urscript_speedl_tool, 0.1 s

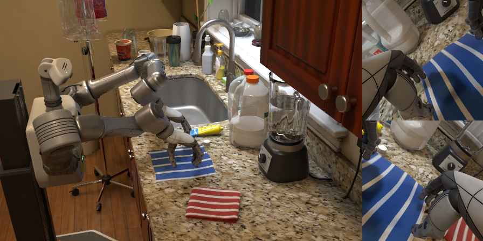R -10 763 1210, 1 100 0, 97 -1 23, 55, tips 13 15 134, 24 86 136, 6 87 136, -11 87 131. L -44 763 1380, 2 100 0, -99 2 -16, 56, tips 13 -15 134, 25 -87 135, 6 -87 135, -11 -88 131. Camera 1730, -1 44 90, 100 3 0

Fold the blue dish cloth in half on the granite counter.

speedl(in_tool([-0.002, 0.000, 0.064, 0.00, 0.00, 0.00]), a=5) # right
rq_move(120) # right
set_thumb([0.000, 0.000, 0.000]) # right
set_index([0.000, 0.000, 0.000]) # right
set_middle([0.000, 0.000, 0.000]) # right
set_ring([0.000, 0.000, 0.000]) # right
speedl(in_tool([0.010, -0.006, 0.063, 0.00, 0.00, 0.00]), a=5) # left
rq_move(117) # left
set_thumb([0.000, 0.000, 0.000]) # left
set_index([0.000, 0.000, 0.000]) # left
set_middle([0.000, 0.000, 0.000]) # left
set_ring([0.000, 0.000, 0.000]) # left
